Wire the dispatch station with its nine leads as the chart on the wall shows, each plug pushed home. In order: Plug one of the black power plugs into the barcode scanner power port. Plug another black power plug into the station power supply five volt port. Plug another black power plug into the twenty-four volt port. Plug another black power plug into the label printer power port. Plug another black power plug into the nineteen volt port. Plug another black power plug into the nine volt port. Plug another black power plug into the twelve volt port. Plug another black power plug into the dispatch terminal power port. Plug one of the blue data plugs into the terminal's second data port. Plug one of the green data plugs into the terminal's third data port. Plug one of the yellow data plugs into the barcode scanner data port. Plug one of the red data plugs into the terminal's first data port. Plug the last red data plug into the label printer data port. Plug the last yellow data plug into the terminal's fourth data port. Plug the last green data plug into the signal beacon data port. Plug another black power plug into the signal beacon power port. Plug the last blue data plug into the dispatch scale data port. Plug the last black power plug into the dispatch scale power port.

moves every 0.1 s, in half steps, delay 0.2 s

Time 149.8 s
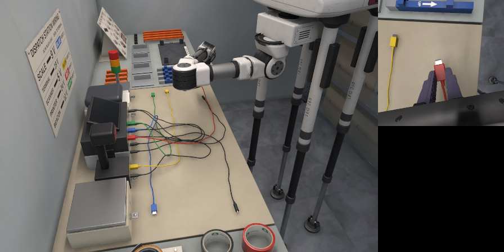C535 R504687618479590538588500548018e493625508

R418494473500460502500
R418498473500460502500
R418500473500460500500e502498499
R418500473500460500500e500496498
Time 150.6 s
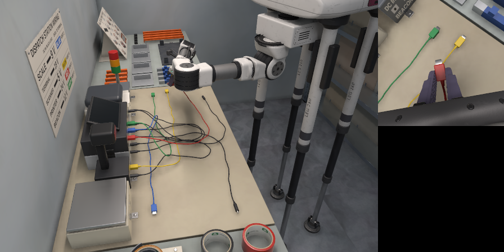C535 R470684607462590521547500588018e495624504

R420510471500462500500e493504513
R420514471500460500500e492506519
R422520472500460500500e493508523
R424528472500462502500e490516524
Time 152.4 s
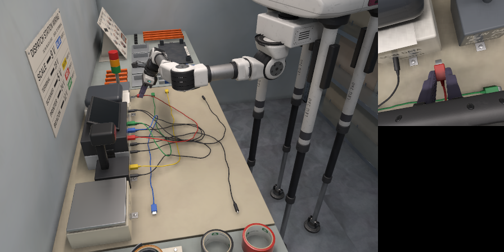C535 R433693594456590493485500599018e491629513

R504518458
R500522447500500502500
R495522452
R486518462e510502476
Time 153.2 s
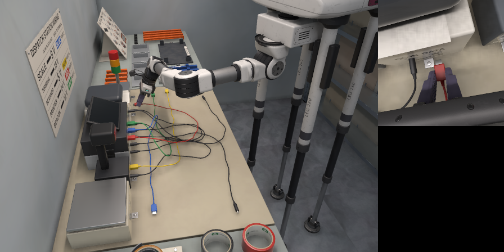C535 R431698582455589493485500599018e495631504

R479498495
R477498495
R473500492
R475500492
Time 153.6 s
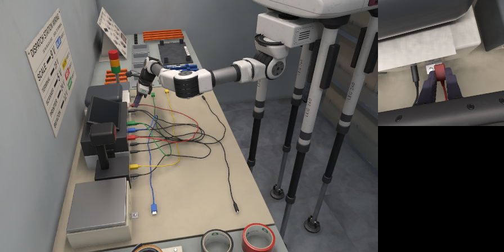C535 R427699580457590493485500599018e494632505

R477500493499498506500
hold
hold
R494500499
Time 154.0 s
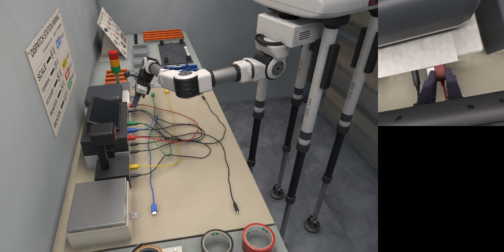C535 R426699580457590493485500599018e494633505

R501500502e500490498
R503498503e500494500
Re500498500
hold
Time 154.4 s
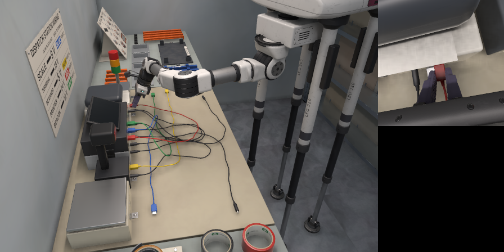C535 R426699580456589493485500599018e494632505

hold
R500500500
hold
hold
hold
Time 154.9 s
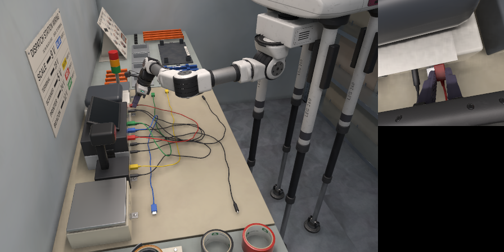C535 R426699580455589493484501599018e494632505

R502500500500500500512
hold
hold
hold
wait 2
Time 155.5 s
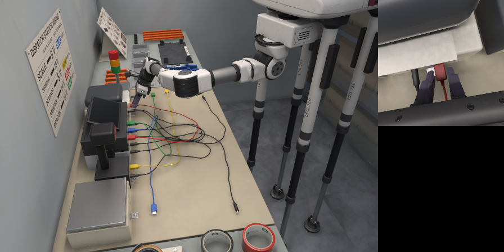C535 R426699580455589493485501599030e494632505

hold
hold
R499498498
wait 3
R515472508500504500500
R533448518500510500500
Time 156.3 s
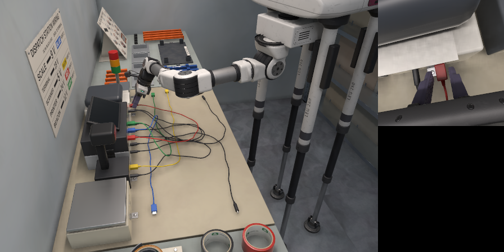C535 R426699580455589493484501599030e494632505

R552450533500520500500
R566474544500532498500
R572490552500538498500
R570496551500538500500
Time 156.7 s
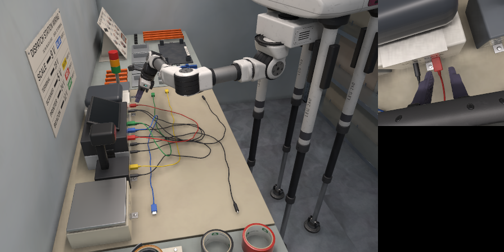C535 R432691584455589496492500600030e495629503

R564498552500538500500
R558500551500538500500
R554502550500538498500
R548500548500540498500
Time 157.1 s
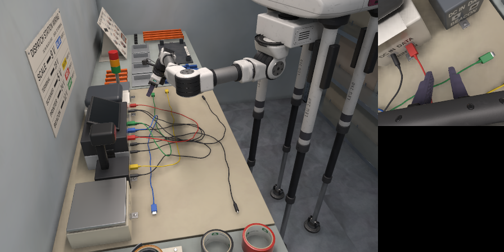C535 R444690593455589507516500599030e495629502

R542500547500540500500
R539500546500538500500
R537502546500538498500
R532500547500538498500
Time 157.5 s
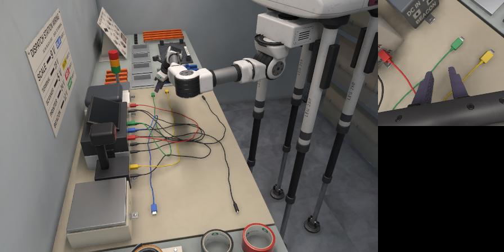C535 R455690603460590519543500590030e495631503

R527502543500538500500
R523504542500538500500
R517508541500538500500e491468522
R513510542500538500500e491468522
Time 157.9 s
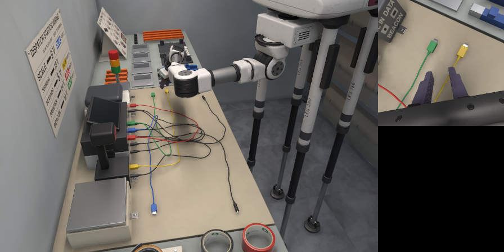C535 R463690614468590530568500573030e494632506

R507510539500538500500e490488524
R505514538500540498500
R498514536500540500500
R494516536500538500500
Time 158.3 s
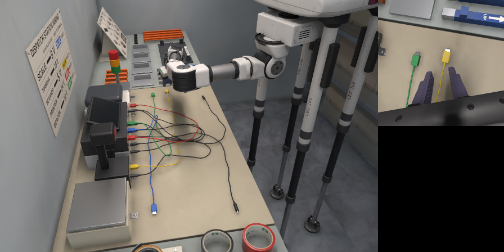C535 R466692622477590537586500552030e492629511

R490520533500534500500
R489518528500530500500
R492512517500518500500
hold
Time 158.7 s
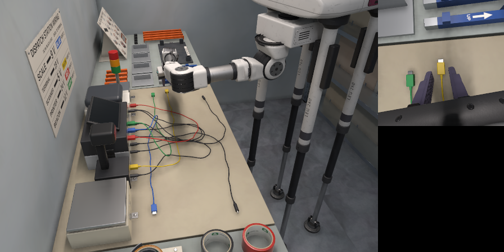C535 R465695630488590542596500527030e490633516

hold
hold
R501520496500504500500e500502498
R500540492500508500500
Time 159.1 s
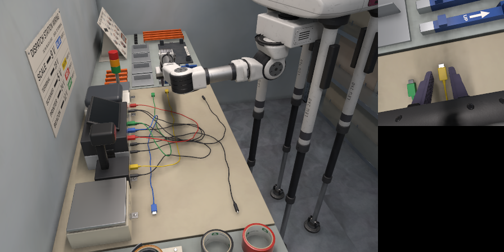C535 R464697632492590543598500519030e490635518

R500542492
R499534496500502500500
R500528500
R500524500
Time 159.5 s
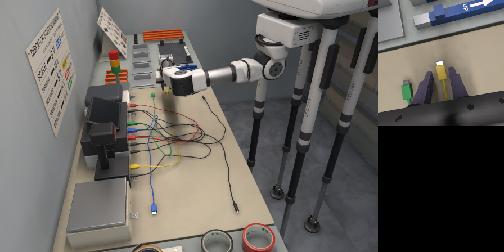C535 R464703631494590543599500515030e490637518

R502516500
R500506500
hold
R500502500500500500470
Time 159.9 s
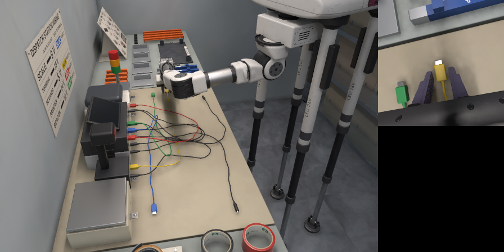C535 R464707630493590543599500515030e490640518

hold
hold
hold
hold
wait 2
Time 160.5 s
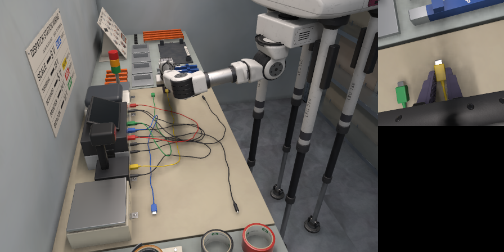C535 R464707630493590543599500515018e491640518

hold
R500468498
R497434493500498500500e498458489
R492416473500486500500
R487424450498474500500
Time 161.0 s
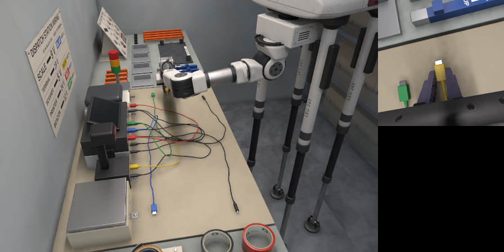C535 R464703630493590543599500515018e491640518

R481438432500466500500
R479452423500462500500
R478462419500460500500e527462437
R478470419500458500500
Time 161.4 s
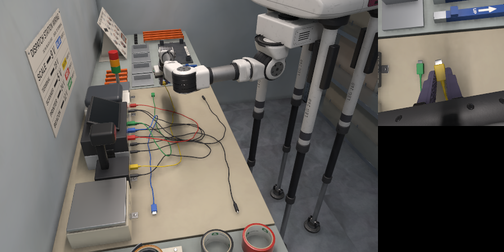C535 R461689619485590541594500534018e492629509

R478476419500458500500
R480478419500460500500
R480478419500460500500
R480480419500460500500e531476454
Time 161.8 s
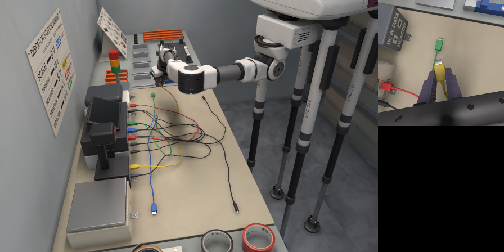C535 R456683602473590535580500560018e498623497

R478482419500460500500e530476460
R478484417498460500500e532476460
R480484417498458500500e531482464
R480482417500458500500e530484468
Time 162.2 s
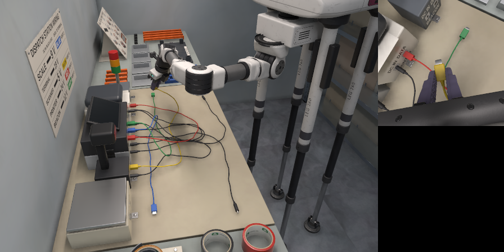C535 R453679588465590528562500578018e505619487

R480482417500460500500e530484470
R482486418500460500500e532484468
R482490418500460500500e528486476
R480494417500458500500e526490477
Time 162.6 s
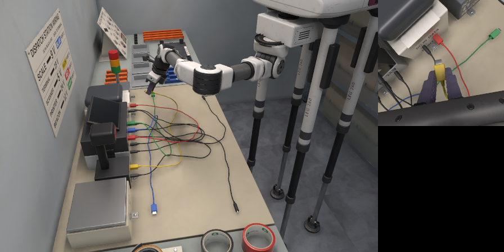C535 R448675568458590514533500594018e512615479

R480498417500458500500e526490477
R482502418500460500500
R485504425498464500500
R486506435498468500500
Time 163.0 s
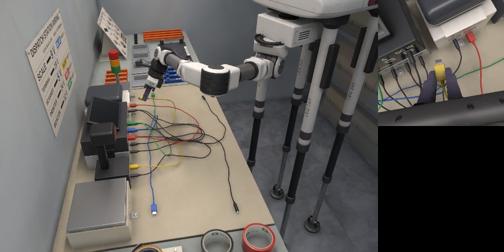C535 R444674551456590502504500600018e518613474

R491506459500480500500
R497504485500492500500
hold
hold
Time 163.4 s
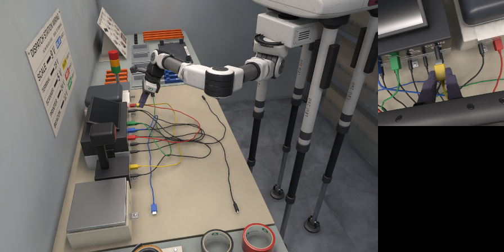C535 R442675540456590493485500599018e521613471

R500500500
hold
R499504487
R499512467
R499518452e531506474
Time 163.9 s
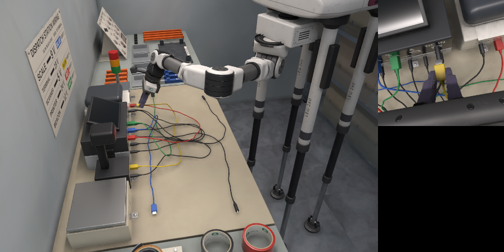C535 R442675540456590493485500599018e521613471

R494522447500500502500e530506476
R488520456500500502500
R481518469
R478512480
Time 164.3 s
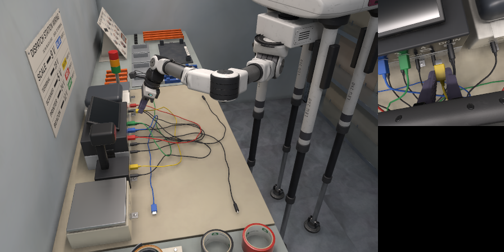C535 R441678531456590493485500599018e526615467

R476504490
R477500495
R478500497
R478498497
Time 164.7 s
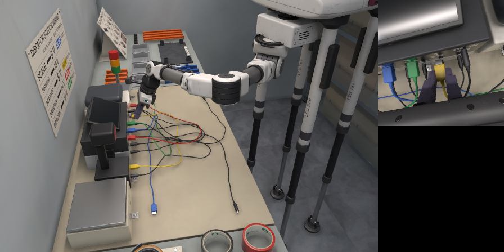C535 R437681527456590493485500599018e526617466

R475500494
R473500494
R475500494
hold
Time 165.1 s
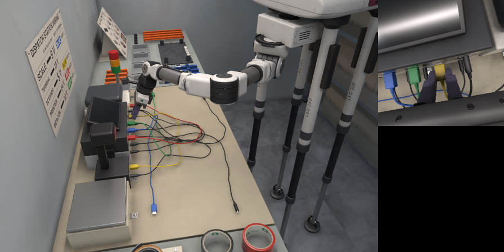C535 R435681526458590493485501599018e524618468

hold
R492500498e505494497
R500498502e507492496
R501498502
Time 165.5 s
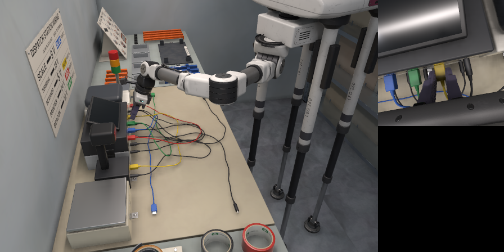C535 R434681526458591493485500599018e524618468

R501498502
hold
hold
R501498502500500500512
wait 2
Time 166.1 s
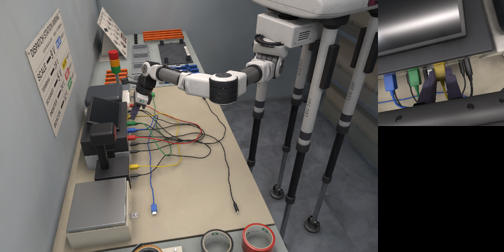C535 R434681526456590493485501599018e524617467

hold
hold
R500500498
hold
hold
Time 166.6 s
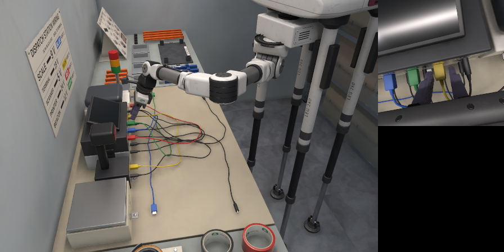C535 R434681527456590493485501599030e524617468

hold
R510472511500506500500
R523446526500512500500
R533450553500522500500e509472498
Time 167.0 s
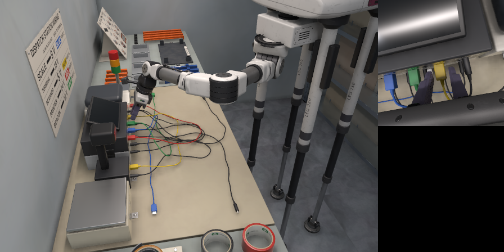C535 R434680526456590493485501599030e524617468

R538476577500532500500e497484505
R533498588500538500500e485498511
R527508588500540500500e478506515
R521514587500540498500
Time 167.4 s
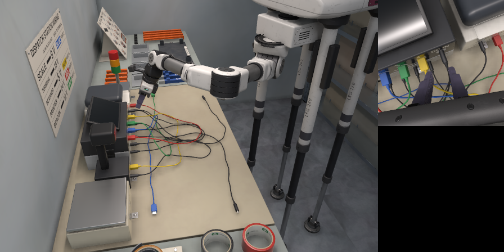C535 R441672538455589501503501600030e525613468

R519518587500542498500
R513520585500540500500
R511522585500540500500e465518529
R509522584502540500500e464518533
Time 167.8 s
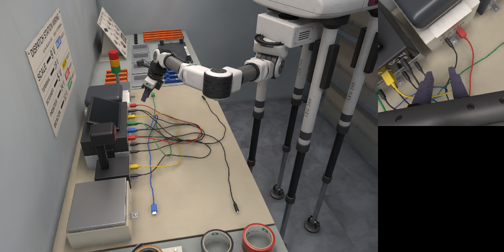C535 R445675557458590514532501595030e520615472

R507522584502540500500e463520535
R507524584500540500500e460524540
R509524584500540500500e462522540
R509524584500540500500e460524546
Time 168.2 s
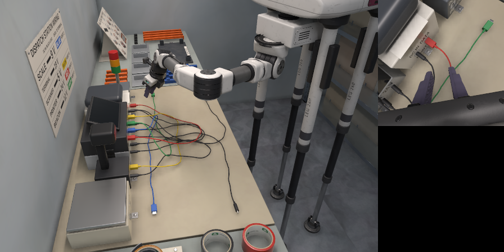C535 R447680574463590525557500582030e512619478

R508524582500540500500e462524549
R508524582500540500500e463524551
R506526581500540500500e465526553
R502524581500540500500e464528559
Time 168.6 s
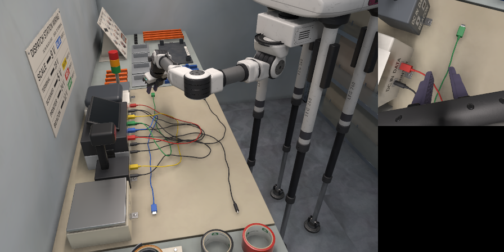C535 R448684589471590533576500565030e504624488

R498528580500540500500e467530562
R492530578500540500500e467532570
R486532577500538500500e471530571
R484530570500536500500e475528570
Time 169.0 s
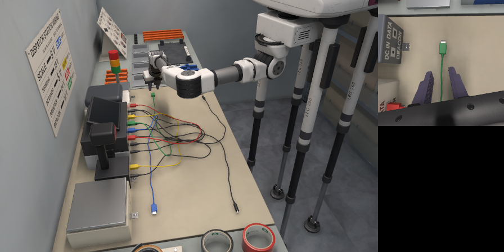C535 R449690608484590541593500537030e496629500

R482526559500530500500
R488516534500518500500
hold
R500498500
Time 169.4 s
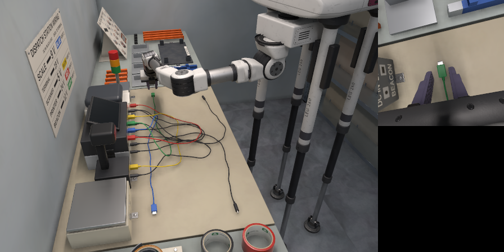C535 R446697622494590543599500513030e491635515

R500498500
R500504500
R499520498
R499538494502498500500
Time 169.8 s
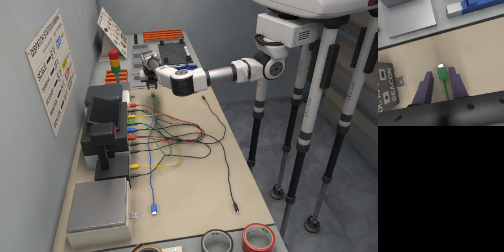C535 R445697622495590543599500512030e490636517

R499542496
R500534498
R500526500e499504504
R500526498e500502502
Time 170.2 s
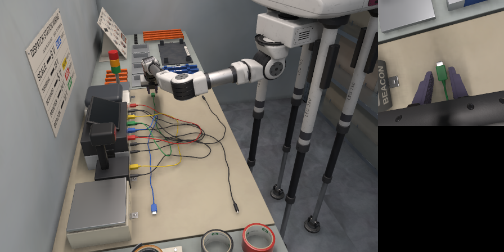C535 R445704622494590544599500513030e491640516

R500516500e499504504
Re500504502
hold
R500502500500500500470
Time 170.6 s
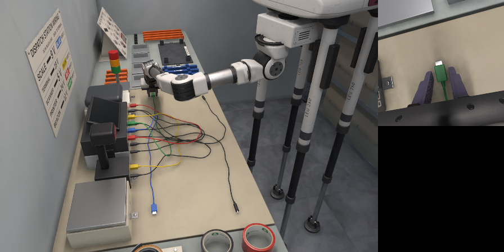C535 R445707621494590544599500513030e491641516

hold
hold
hold
hold
hold
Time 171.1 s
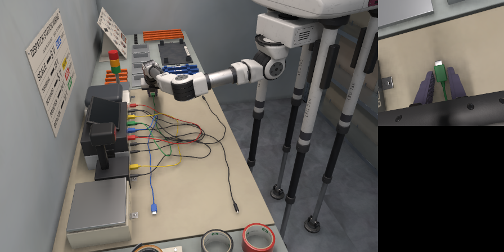C535 R445707621494590544599500513019e491642516

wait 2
R500470500500498500500
R498438500500492500500
R493424494500480500500
R490436491500468500500
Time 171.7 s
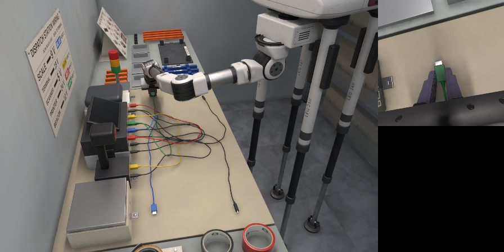C535 R445707621494590544599500513018e491641516

R486452489500462500500e500456490
R486466489500460500500e497458493
R486474489500460500500
R486478489500460500500
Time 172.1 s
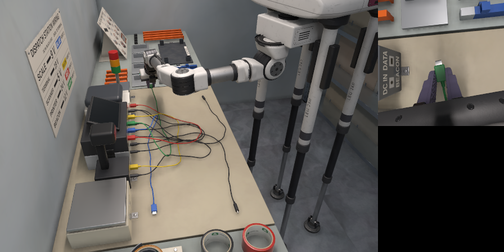C535 R443692620485590542594500533018e491632514

R486480489500460500500
R484482488500460500500
R487486487500460500500e498478508
R487488487500460500500e498478510
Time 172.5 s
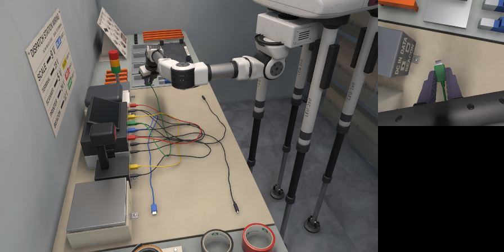C535 R441688618475590537583500556018e491626513

R489492487500460502500e497482512
R489498487500460500500e497488514
R489504487500460500500e496492516
R487508485500460500500e496496518
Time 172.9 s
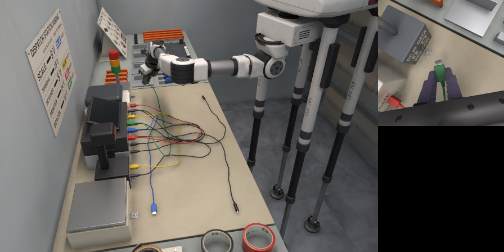C535 R438685615464590527561500579018e491622515

R487512485500460500500e495498519
R489514485500460500500e495500519
R489516485500460500500e495502521
R491518488500460502500e495506523
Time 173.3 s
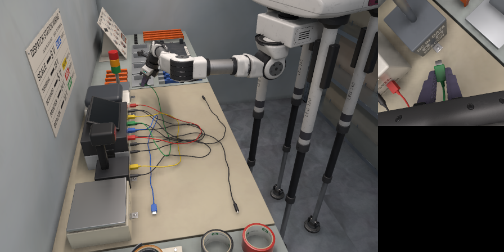C535 R435686612458590515536500593018e490621518

R491518488500460502500e494508525
R491518486500460500500e494510527
R491518486500464500500e494510525
R493516488500468500500e497504520
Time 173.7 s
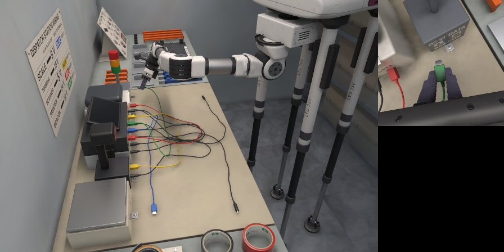C535 R433689609455589504511501599018e489622523

R496510493500480500500e499502512
hold
hold
hold
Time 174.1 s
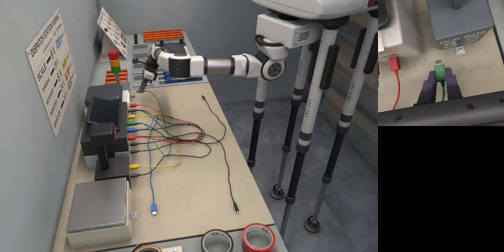C535 R432693607455589493485501599018e488624527

R493508531
R483516562
R479520581e495518583
R475518578502502500500e497520582
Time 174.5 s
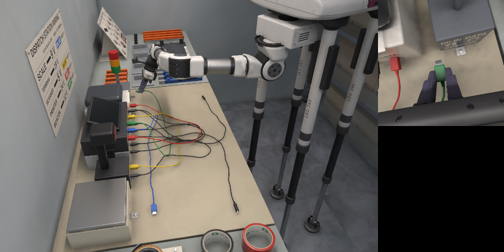C535 R431693608455589493485500599018e488624529

R470516559e500518570
R467516535
R468512513500500500500
R473502502
